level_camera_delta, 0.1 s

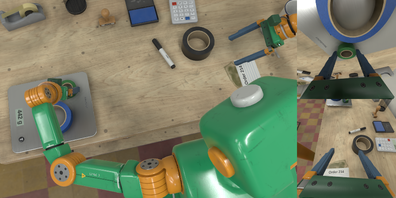R 287 794 429, -71 70 -8, -10 1 99, 80. L -272 887 329, 3 90 43, -100 0 8, 60. Camera 924, 1 95 31, 100 -1 0

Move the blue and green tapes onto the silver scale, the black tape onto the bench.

R500500500 L500502499499500500490
